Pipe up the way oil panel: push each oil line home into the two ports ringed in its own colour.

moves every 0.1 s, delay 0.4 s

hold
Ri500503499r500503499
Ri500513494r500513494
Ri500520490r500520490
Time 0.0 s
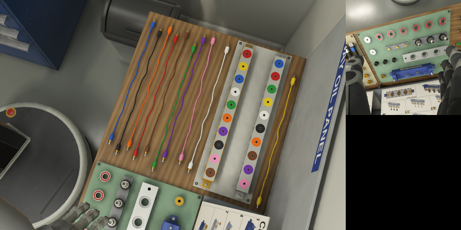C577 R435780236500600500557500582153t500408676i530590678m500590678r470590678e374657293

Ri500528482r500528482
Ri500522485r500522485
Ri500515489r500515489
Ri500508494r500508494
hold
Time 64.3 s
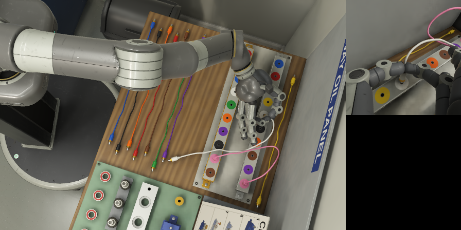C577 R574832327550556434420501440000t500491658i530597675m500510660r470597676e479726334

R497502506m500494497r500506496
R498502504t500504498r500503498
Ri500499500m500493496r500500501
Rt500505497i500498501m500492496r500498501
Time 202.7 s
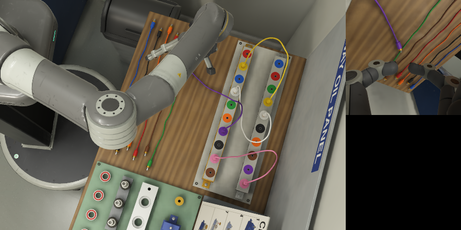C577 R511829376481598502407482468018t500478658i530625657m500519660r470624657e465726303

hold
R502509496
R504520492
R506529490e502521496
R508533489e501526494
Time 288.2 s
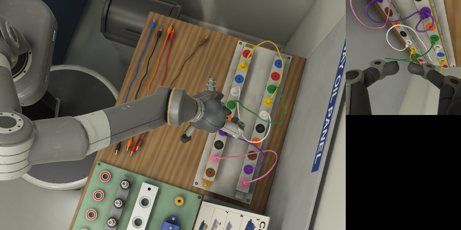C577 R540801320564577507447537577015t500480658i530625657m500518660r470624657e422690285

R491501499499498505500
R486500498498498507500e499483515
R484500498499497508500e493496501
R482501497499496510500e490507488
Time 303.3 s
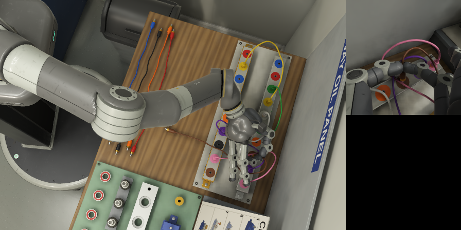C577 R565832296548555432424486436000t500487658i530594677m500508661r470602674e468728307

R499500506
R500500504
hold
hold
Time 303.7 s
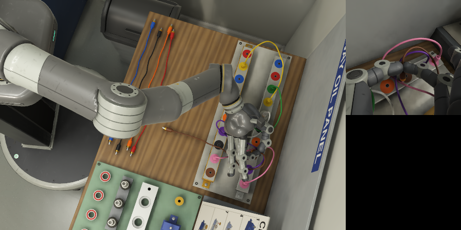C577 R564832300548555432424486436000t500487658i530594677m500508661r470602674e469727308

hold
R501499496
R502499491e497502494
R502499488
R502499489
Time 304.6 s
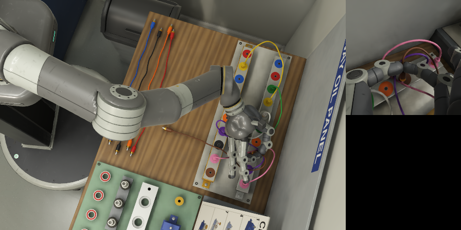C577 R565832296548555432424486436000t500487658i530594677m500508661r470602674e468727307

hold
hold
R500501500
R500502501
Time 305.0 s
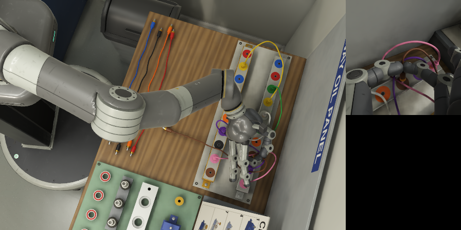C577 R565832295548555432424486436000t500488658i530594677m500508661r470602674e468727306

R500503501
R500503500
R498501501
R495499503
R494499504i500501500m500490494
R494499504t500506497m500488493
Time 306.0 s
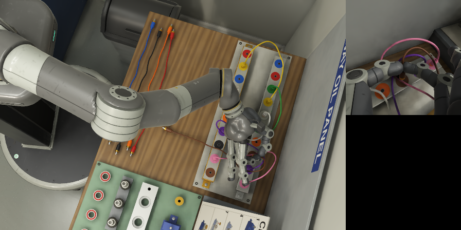C577 R563832296548555432424486436000t500487658i530595677m500508662r470602674e468727306

hold
R498502501
hold
hold
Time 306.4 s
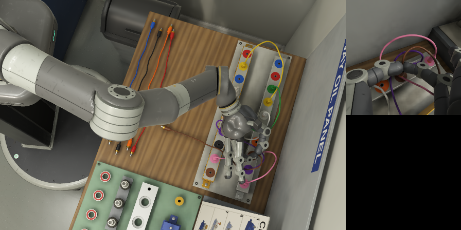C577 R561831298548555432424486436000t500488658i530595677m500508662r470602674e467725306

hold
R499500500e498500497
R499498500e498500497
R499496499t500510494
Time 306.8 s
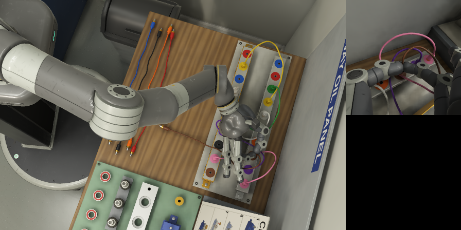C577 R560832298548555432424486436000t500488658i530595677m500508662r470602674e467725306

R500495498
R501496495
R501499493m500484489
R501500494t500507496m500488492
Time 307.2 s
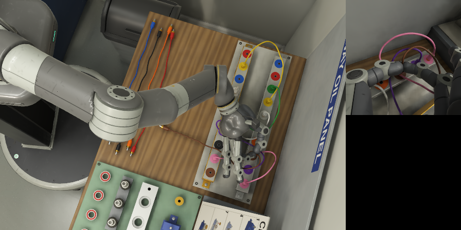C577 R560831298548555432424486436000t500488658i530595677m500507662r470602674e467725306

Rt500504497i500499500m500491494
R500499499
hold
hold
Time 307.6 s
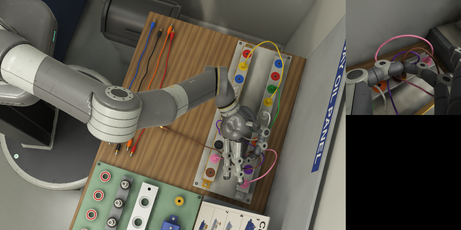C577 R561830295548555432424486436000t500488658i530595677m500508662r470602674e466724305

hold
hold
hold
hold
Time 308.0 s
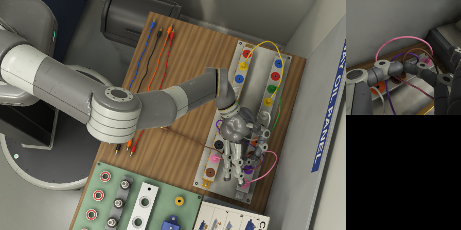C577 R561830295548555432424486436000t500487658i530594677m500508662r470602674e466724305

hold
hold
hold
hold
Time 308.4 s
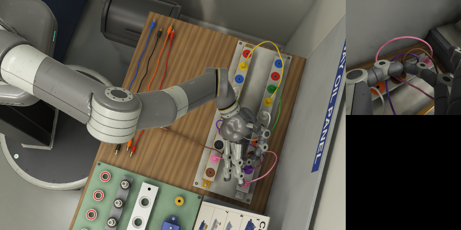C577 R561830295548555432424486436000t500487658i530594677m500508662r470602674e466724305

hold
hold
hold
hold
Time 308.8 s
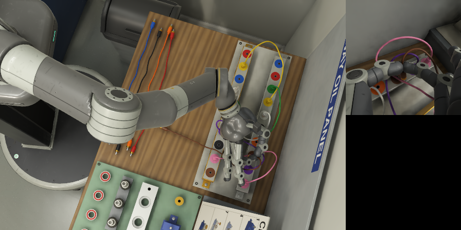C577 R561830295548555432424486436000t500487658i530594677m500508662r470602674e466724305

hold
hold
hold
hold
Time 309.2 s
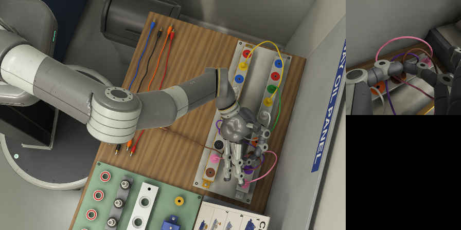C577 R561830295548555432424486436000t500487658i530594677m500508662r470602674e466724305

hold
hold
Rt500505498
hold
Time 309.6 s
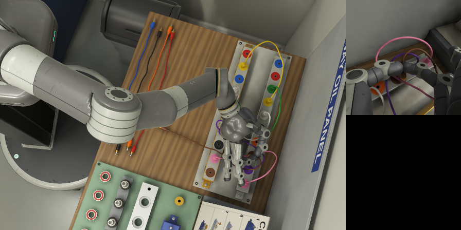C577 R561830295548555432424486436000t500487658i530594677m500508662r470602674e466724305

hold
hold
hold
hold
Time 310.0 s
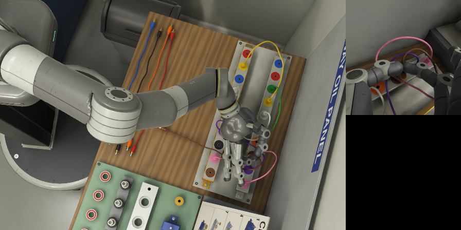C577 R561830295548555432424486436000t500487658i530594677m500508662r470602674e466724305

hold
hold
hold
hold
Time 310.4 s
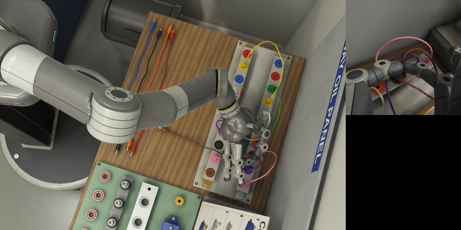C577 R561830295548555432424486436000t500488658i530594677m500508662r470602674e466724305

hold
hold
hold
hold
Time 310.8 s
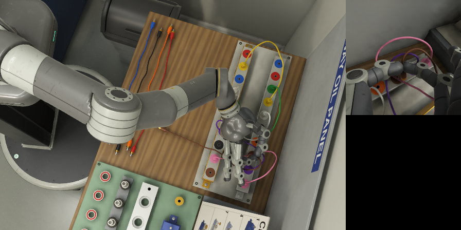C577 R561830295548555432424486436000t500488658i530594677m500508662r470602674e466724305

hold
hold
hold
hold
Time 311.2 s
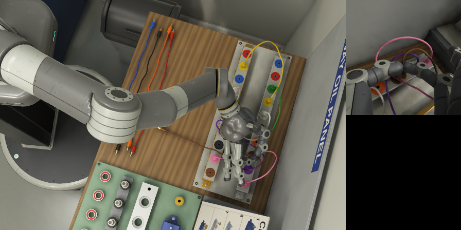C577 R561830295548555432424486436000t500488658i530594677m500508662r470602674e466724305

hold
hold
hold
hold
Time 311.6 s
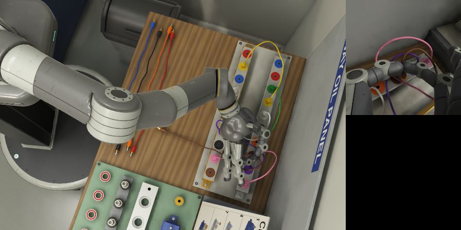C577 R561830295548555432424486436000t500488658i530594677m500508662r470602674e466724305

hold
hold
hold
hold
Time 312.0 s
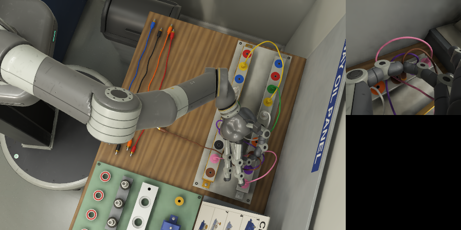C577 R561830295548555432424486436000t500488658i530594677m500508662r470602674e466724305

hold
hold
hold
hold
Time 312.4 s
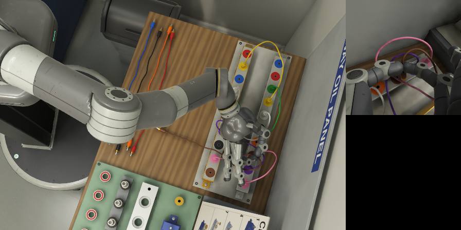C577 R561830295548555432424486436000t500488658i530594677m500508662r470602674e466724305

hold
hold
hold
hold
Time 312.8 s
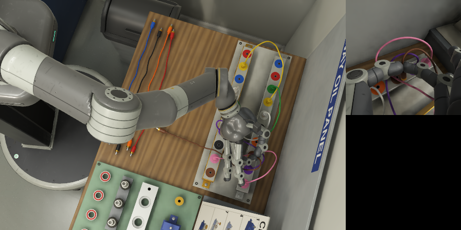C577 R561830295548555432424486436000t500488658i530594677m500508662r470602674e466724305

hold
hold
hold
hold
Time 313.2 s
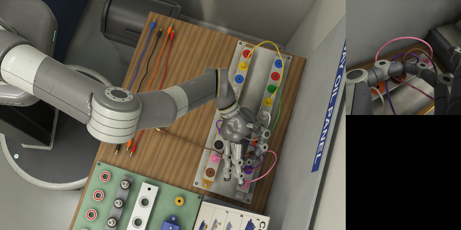C577 R561830295548555432424486436000t500488658i530594677m500508662r470602674e466724305

hold
hold
hold
hold
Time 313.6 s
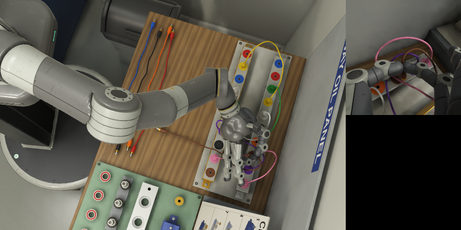C577 R561830295548555432424486436000t500488658i530594677m500508662r470602674e466724305

hold
hold
hold
hold
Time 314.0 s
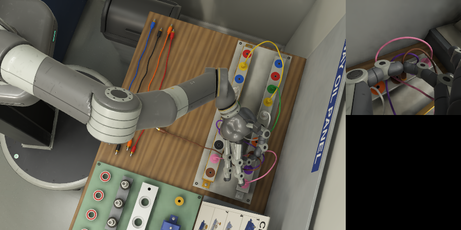C577 R561830295548555432424486436000t500488658i530594677m500508662r470602674e466724305

hold
hold
hold
hold
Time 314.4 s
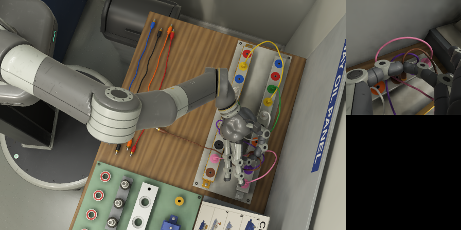C577 R561830295548555432424486436000t500488658i530594677m500508662r470602674e466724305

hold
hold
hold
hold
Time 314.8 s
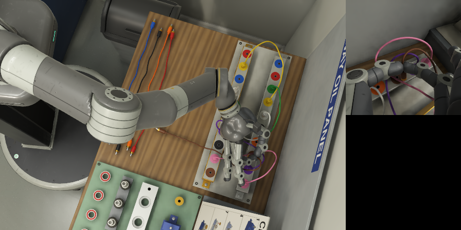C577 R561830295548555432424486436000t500488658i530594677m500508662r470602674e466724305

hold
hold
hold
hold
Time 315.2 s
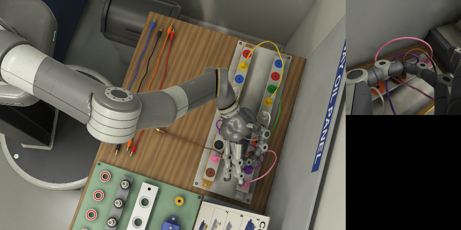C577 R561830295548555432424486436000t500488658i530594677m500508662r470602674e466724305

hold
hold
hold
hold
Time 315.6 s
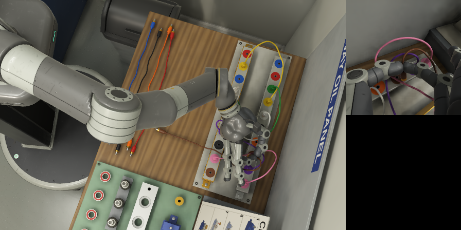C577 R561830295548555432424486436000t500488658i530594677m500508662r470602674e466724305

hold
hold
hold
hold
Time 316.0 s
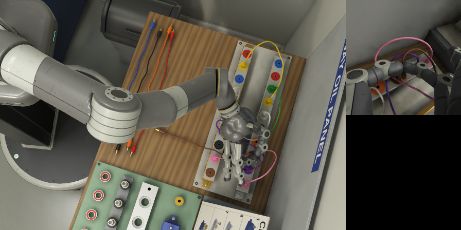C577 R561830295548555432424486436000t500488658i530594677m500508662r470602674e466724305

hold
hold
hold
hold
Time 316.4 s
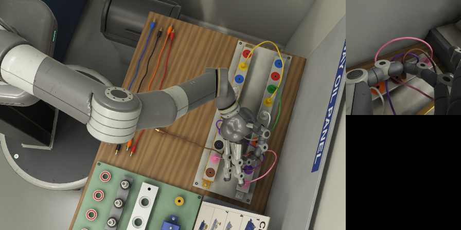C577 R561830295548555432424486436000t500488658i530594677m500508662r470602674e466724305

Rm500491494
hold
hold
hold
